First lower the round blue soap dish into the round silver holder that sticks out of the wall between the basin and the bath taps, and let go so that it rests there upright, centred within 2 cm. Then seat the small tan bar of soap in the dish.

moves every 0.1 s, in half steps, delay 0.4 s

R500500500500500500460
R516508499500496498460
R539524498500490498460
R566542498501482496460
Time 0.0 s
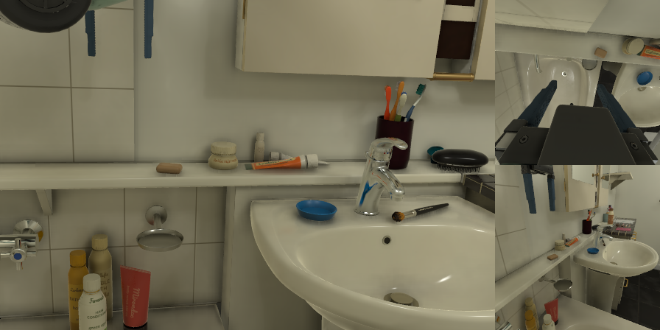C516 R446520477500600500598500521080e503469429

R588556498504472493469e542534456
R601564497504464489500e544536446
R603566495504458489500e543540440
R604564493507454487500e541542433
R604564491509450488500e539542422
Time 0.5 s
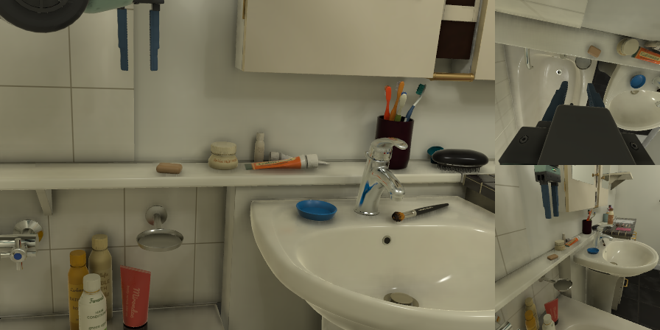C516 R457527477502600501595498532030e507473425

R604564491511448488500e531540419
R604564493511448488500e526542414
R604562493512450490500e519544412
R604564493512450492500e513546411
R604566493514452493500
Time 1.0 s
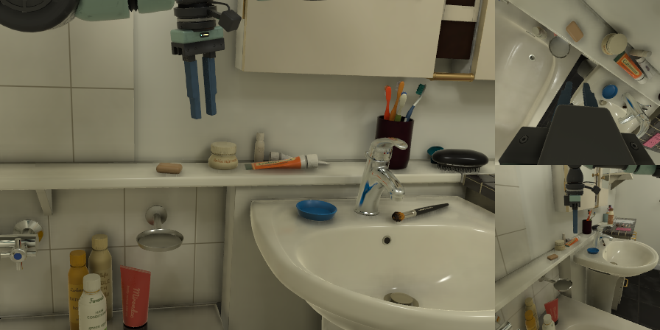C516 R486545475511599510572485567021e519485408

R603566495514454493500
R599568494511460494500
R595568496509466496500e494538470
R578562500507476497500
R554550503504488499500
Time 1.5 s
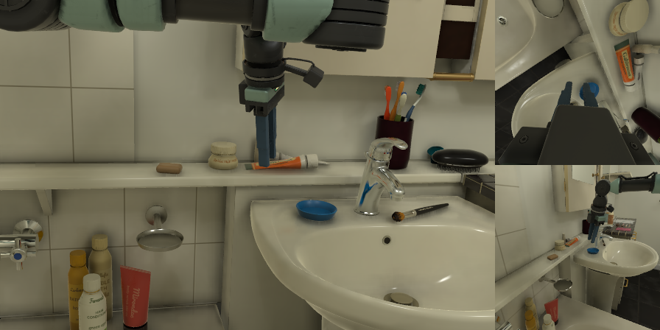C516 R515563473509596527534471590021e523497384

R528532504
hold
hold
hold
hold
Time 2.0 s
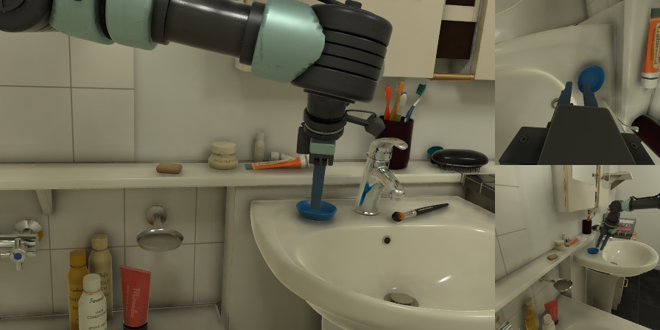C516 R535579473504594535513465593021e522508377

R503516507
R503530513
R501530513
R500524510
R501514504
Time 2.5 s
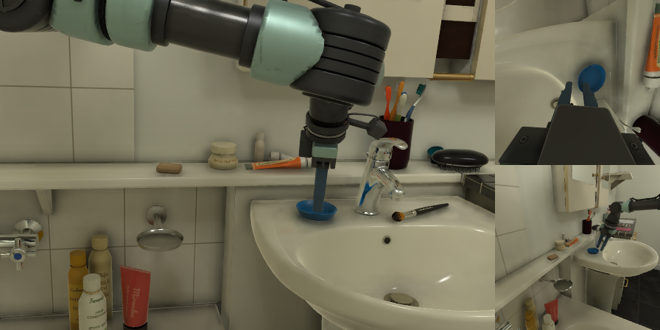C516 R536580473504594535512465593021e522509377

R500506502
R500504502
hold
hold
hold
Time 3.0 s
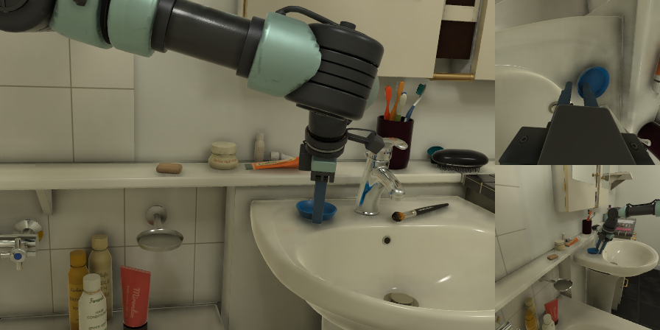C516 R536586476504594535513465593021e521513380

R500498500500500500479
hold
hold
hold
hold
hold
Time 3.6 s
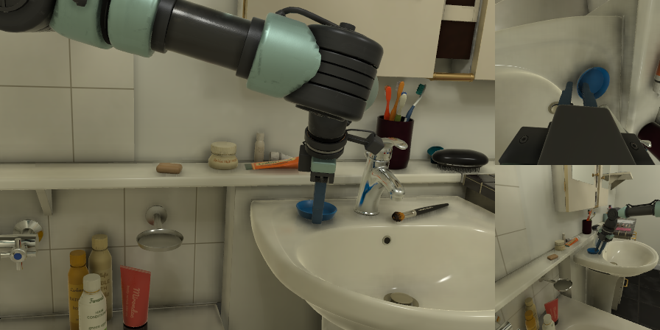C516 R536587476504594535512465593011e521513381

R496492497
R489478494
R466470489
R435472480e501480474
R411480475e499486473
R401490477e498498481
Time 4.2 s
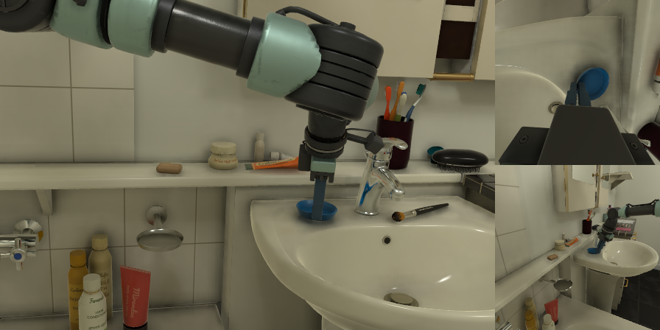C516 R536586476504594535512465593004e521513380

R395500482e498506491
R395506484e499508506
R394510488e499516516
R393514492
R395520494
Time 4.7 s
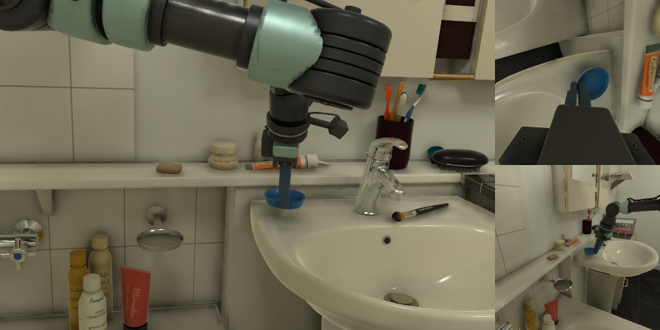C516 R517580471505594535512465593004e521510374

R396524497
R398528499
R402534502
R417538505
R441536506
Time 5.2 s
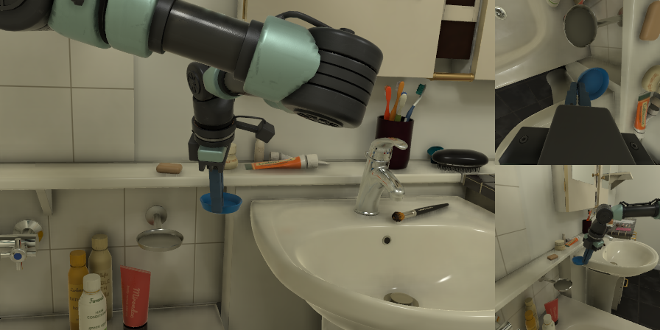C516 R488583468505594535512465593004e520515379

R468526506
R487510503
R498502500
hold
hold
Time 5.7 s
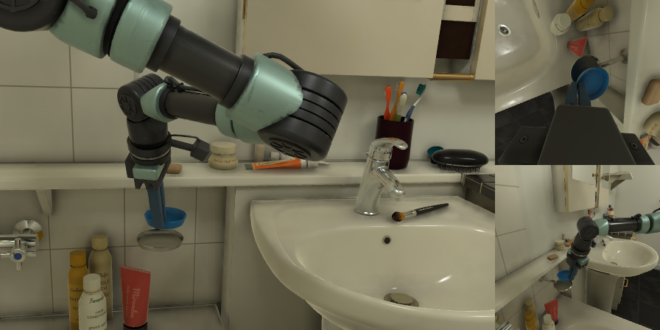C516 R465592469505594535512465593004e516527394

R499516506
R498534510
R498534508
R500524502
R500516500
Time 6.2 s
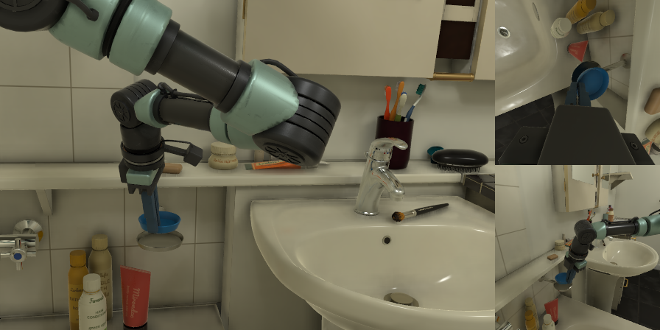C516 R463594469505594535512465593004e515528395

R502508500
hold
R500500500500500500510
hold
hold
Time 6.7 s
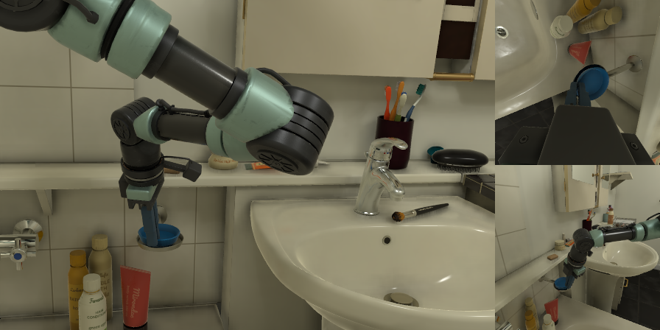C516 R463601470505594535512465593004e513531396

hold
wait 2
R500476492
R502450488500498502535
R514424501496498511500
R527406518489496522500
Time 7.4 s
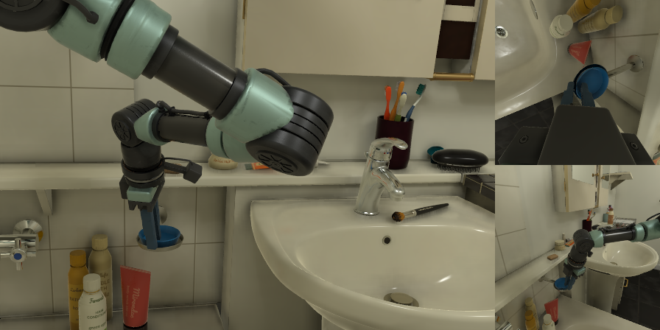C516 R463601470505594535512465593014e513531396

R530402541488492530500e518452502
R526406561487492534500
R514418577487492534500
R502434586488492528500
R495460574494494519500
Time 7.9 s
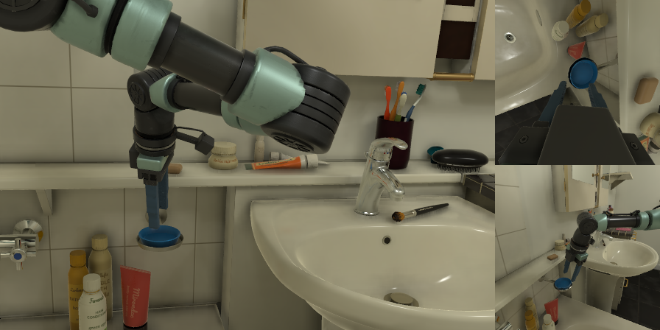C516 R466586471496595531514470594049e518523394

R491484553498498510500
R494496527
hold
hold
hold
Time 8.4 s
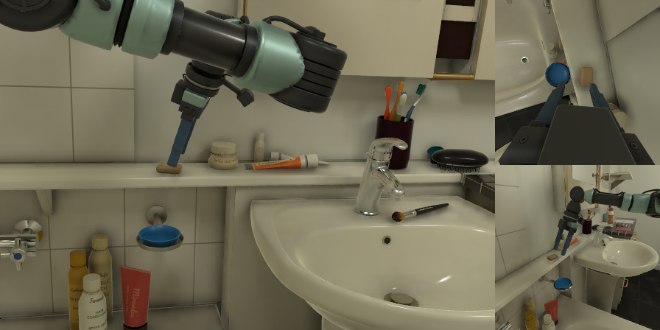C516 R469566491469593520513483598049e517515408

hold
R493518503500500500495
R488534508
R486536509
R491528506e497504505
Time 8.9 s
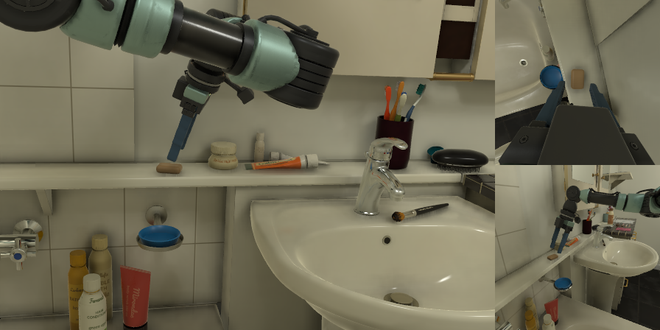C516 R468565494467592520513484598049e515515411

R495516503e499500504
R498506502
hold
R500502500
hold
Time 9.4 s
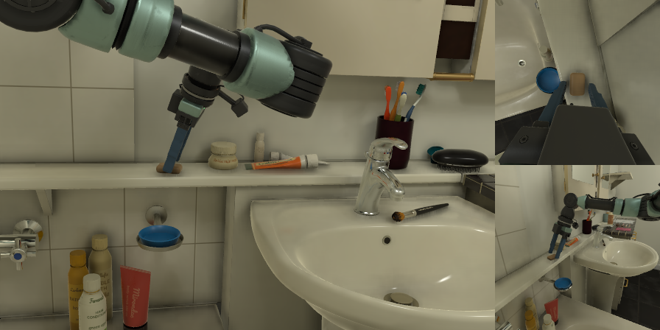C516 R466572496467592520513484598044e514518413

hold
R500500500500500500460
R500500500500500500460
R500500500500500500463
hold
R500496498500502500500
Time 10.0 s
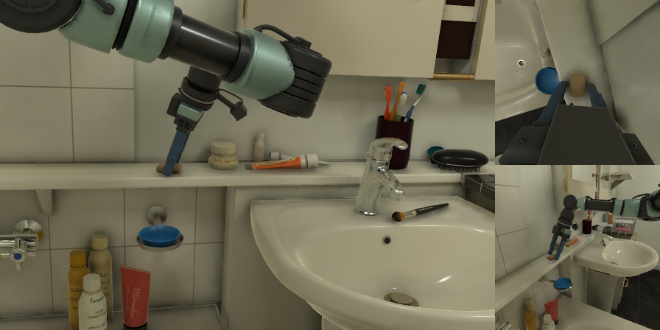C516 R466573496467592520513484598044e514519413

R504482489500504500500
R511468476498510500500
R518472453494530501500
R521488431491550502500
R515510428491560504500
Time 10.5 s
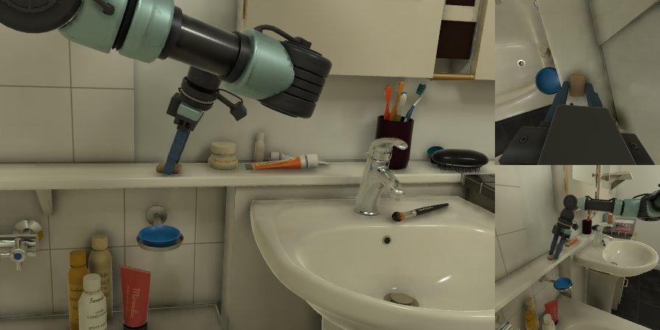C516 R466573496467592520514484598033e514518413

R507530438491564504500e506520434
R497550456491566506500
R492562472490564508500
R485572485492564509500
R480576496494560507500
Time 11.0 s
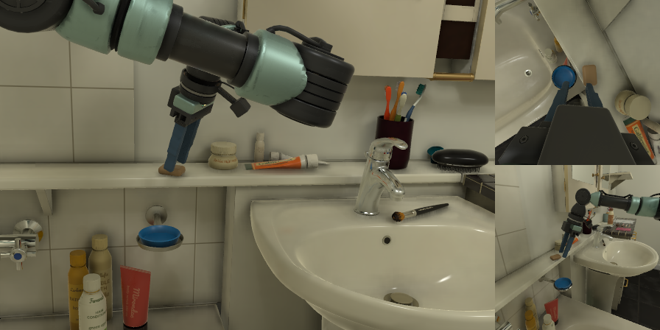C516 R470569482474593526546488588033e518519398

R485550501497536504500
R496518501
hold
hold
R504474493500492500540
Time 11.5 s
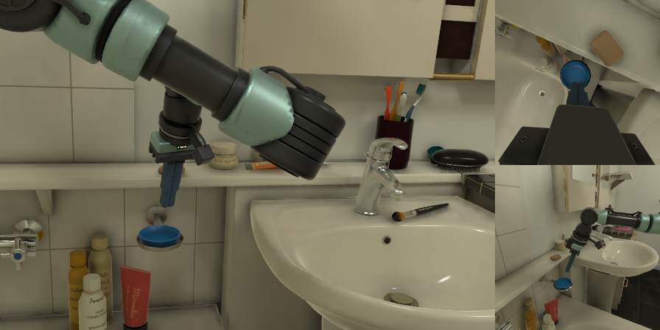C516 R467586475485594531588498547000e514532390

R509448488498480498540
R511432494496458497540
R511426504495440495528
R510430521495432495500
R509440537497430495500
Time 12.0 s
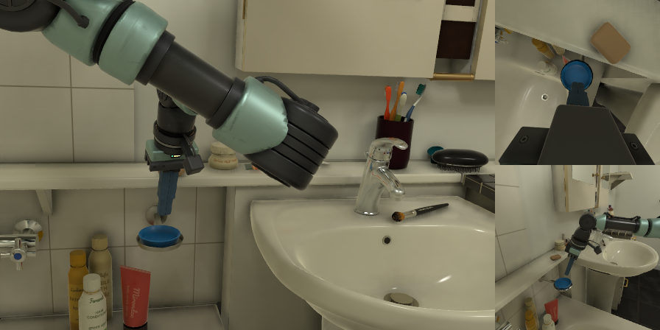C516 R467587474486594531589499545006e513532389

R506452557499432494500
R502468570499436494500
R497490563499456496500
R496508546500478498500
R497510524502492498500
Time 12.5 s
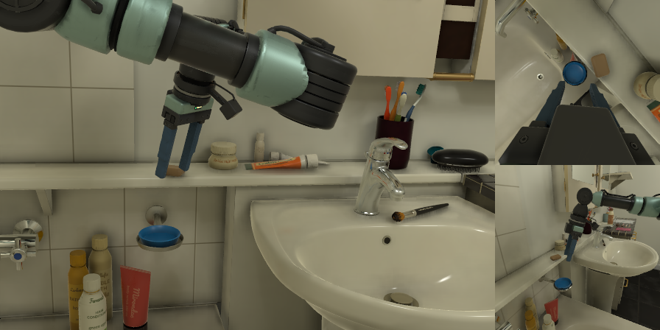C516 R470568478477596518554498584049e518517400

hold
hold
hold
R498520502500504500500e500502500
R493536505500506500500
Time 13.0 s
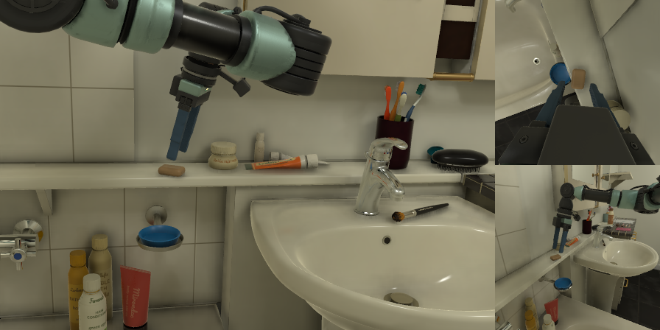C516 R469565491475596508522497598049e514512417

R491536504
R491528502
R496518501
R498508502
R500504500
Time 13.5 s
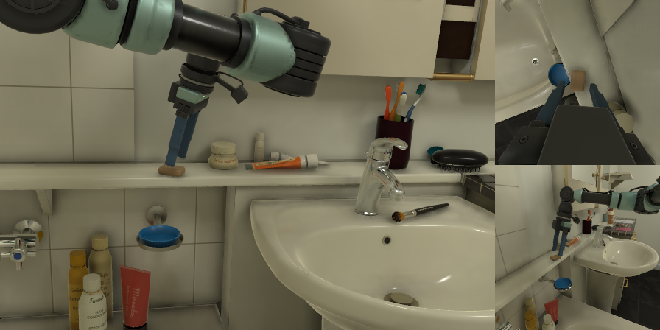C516 R468569492475596509524497597049e514513417

hold
hold
hold
R500500500500500500460
R500500500500500500460
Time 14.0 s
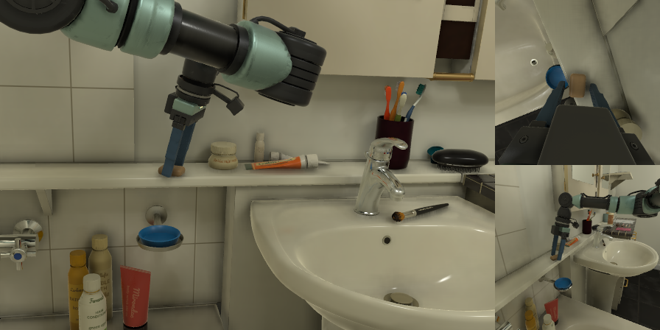C516 R467574492475596509524497597049e513516417

R500500500500500500460
R500500500500500500468
hold
hold
R501490494500502500500
R505476485500504500500
